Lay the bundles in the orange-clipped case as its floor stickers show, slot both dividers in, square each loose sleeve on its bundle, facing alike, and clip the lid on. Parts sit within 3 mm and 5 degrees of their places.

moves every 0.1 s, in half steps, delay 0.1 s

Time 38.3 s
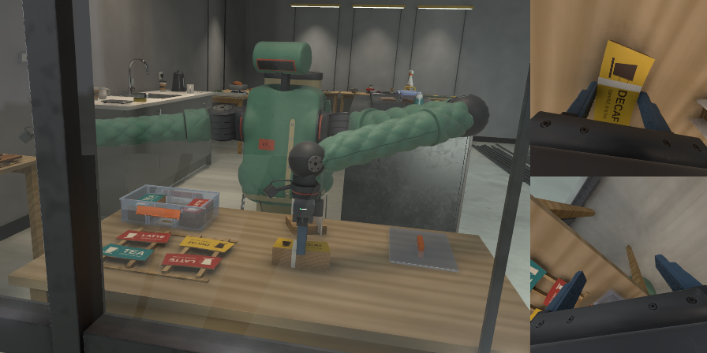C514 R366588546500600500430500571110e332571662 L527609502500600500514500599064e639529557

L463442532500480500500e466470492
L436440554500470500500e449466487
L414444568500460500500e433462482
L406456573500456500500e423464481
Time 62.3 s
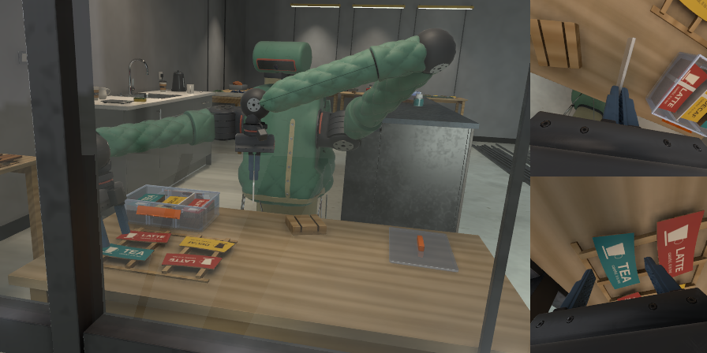C514 R415608502525597494525500597079e353573621 L492584567501600498400501499003e611486565

L381496516497510502500
L382496513497510502500
L382496513498512501500
L382496515499512503500e379520492
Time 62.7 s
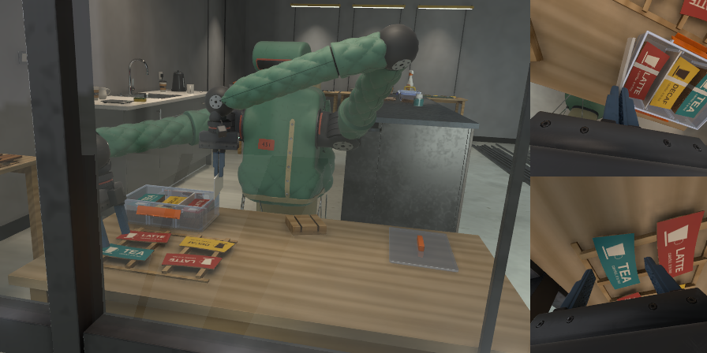C514 R414608502525597494525500597079e353573621 L466583570500600496400500507003e585486562

L382498515499512503500
L384498514497510502500
L389498514497510502500
L413498512498508501500
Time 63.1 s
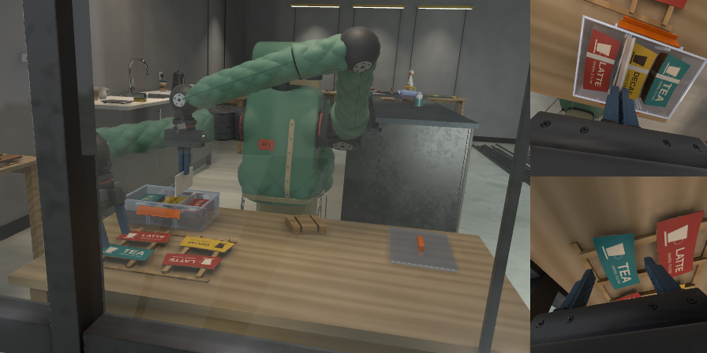C514 R414608502525597494525500597079e353573621 L440583573500600496401500516003e560488562

L436498508498506501500
L459496504499504503500
L477496504
L492496502
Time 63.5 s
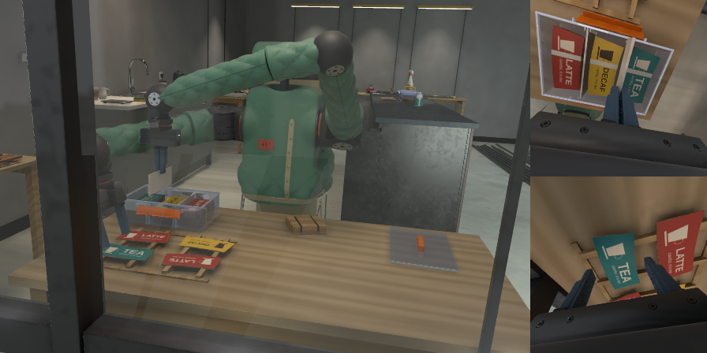C514 R415608502525597494525500597079e353573621 L425583574499600495402500521003e546491563

hold
hold
hold
hold
hold
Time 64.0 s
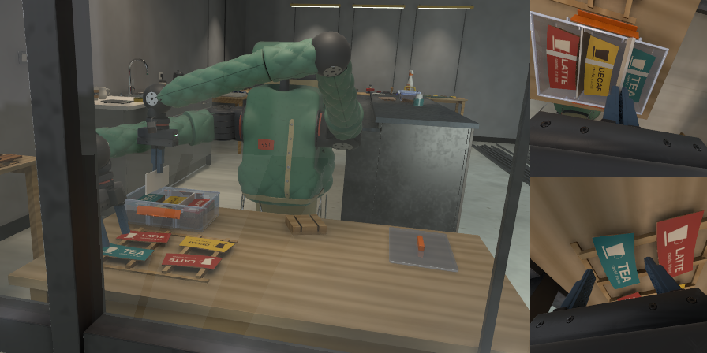C514 R414608502525597494525500597079e353573621 L423583574498600495402499521003e545492563

L505496502
hold
hold
hold
L504506503500502500500
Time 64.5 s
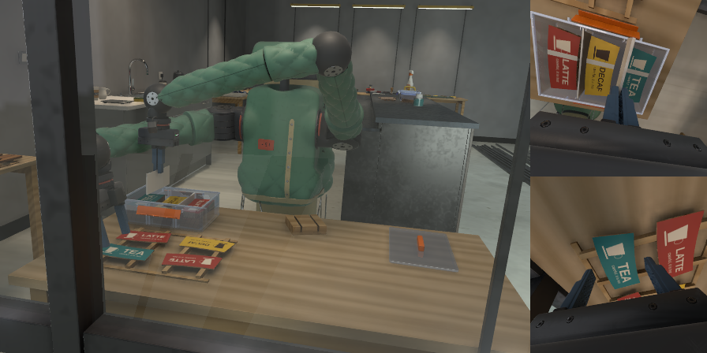C514 R415608502525597494525500597079e353573621 L424583574498600495402499521003e545491563

L505512502
L505514502
L504508503
L504504507
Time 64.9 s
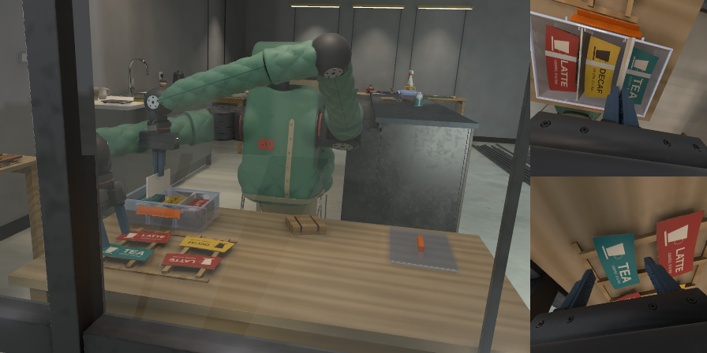C514 R415608502525597494525500597079e353573621 L424586574498600495402500522003e545493563

L504502507
L503504505503500498500
L503510501508500498500
L501516497508500498500
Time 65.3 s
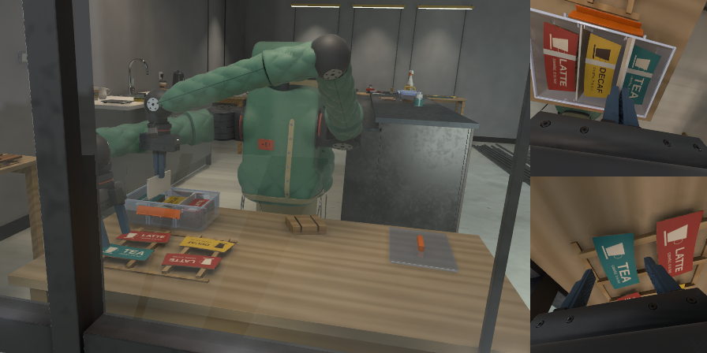C514 R415608502525597494525500597079e353573621 L424588575499600497402500522003e545493562

L501520497504500500500
L502526499
L503530501
L503534501e482526492
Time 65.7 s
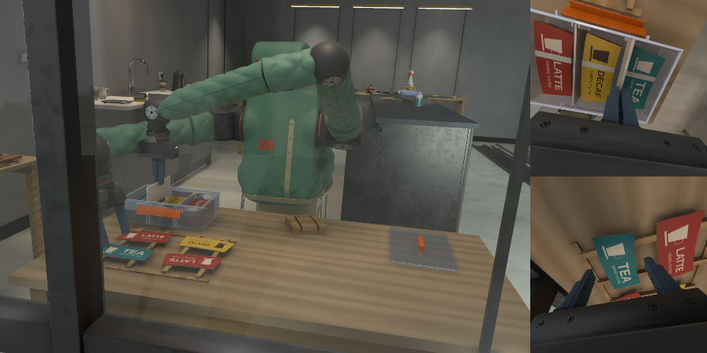C514 R415608502525597494525500597079e353573621 L424593574499600500402500522003e544498560

L503538501e480526493
L503536501
L503530501
L503522501
